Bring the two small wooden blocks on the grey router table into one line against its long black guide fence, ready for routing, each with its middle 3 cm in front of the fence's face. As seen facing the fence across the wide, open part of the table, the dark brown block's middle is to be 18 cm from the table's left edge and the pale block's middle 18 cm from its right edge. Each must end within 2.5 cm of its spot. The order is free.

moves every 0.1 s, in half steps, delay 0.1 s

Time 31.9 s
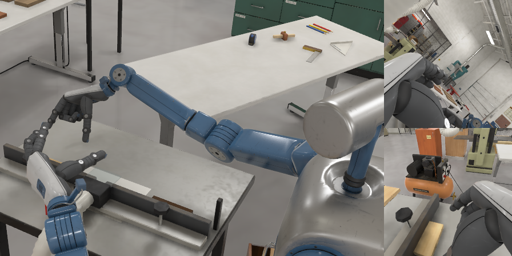C532 R408760648475581447409499542092t521489676i521644678m509562605r486557594l469556584e546738617 L436694534530496595593522471136t521515675i530352677m506351678r482350673l460353646e489778395

hold
R502496498
hold
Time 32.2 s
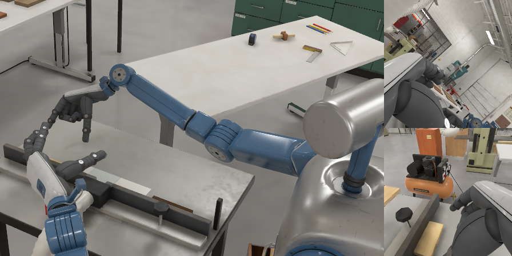C532 R408760648475581447409499542092t521489676i521644678m509562605r486557594l469556584e546738617 L436694534530496595593522471136t521515675i530352677m506351678r482350673l460353646e489778395

hold
hold
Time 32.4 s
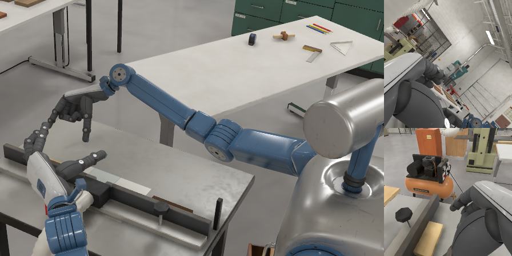C532 R408759648475581447409499542092t521489676i521644678m509562605r486557594l469556584e545738617 L436694534530496595593522471136t521515675i530352677m506351678r482350673l460353646e489778395

hold
hold
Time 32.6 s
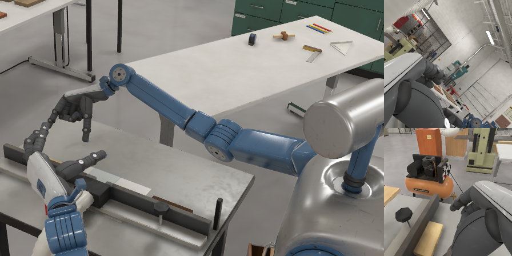C532 R408760648475581447409499542092t521489676i521644678m509562605r486557594l469556584e545738617 L436694534530496595593522471136t521515675i530352677m506351678r482350673l460353646e489778395

hold
R502496496
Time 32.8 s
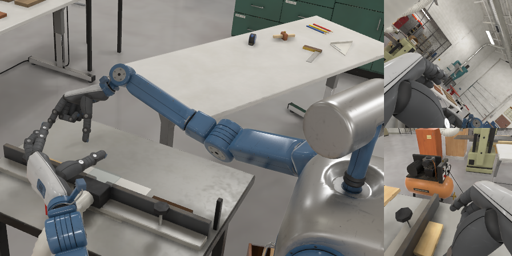C532 R408760648475581447409499542092t521489676i521644678m509562605r486557594l469556584e545738617 L436694534530496595593522471136t521515675i530352677m506351678r482350673l460353646e489778395

hold
hold
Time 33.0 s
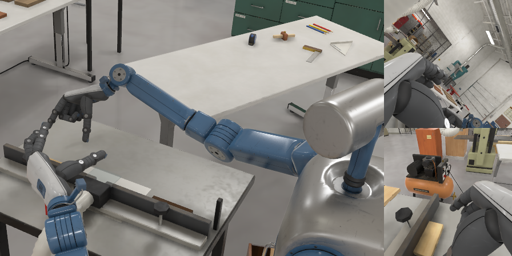C532 R408760648475581447409499542092t521489676i521644678m509562605r486557594l469556584e545738617 L436694534530496595593522471136t521515675i530352677m506351678r482350673l460353646e489778395

done
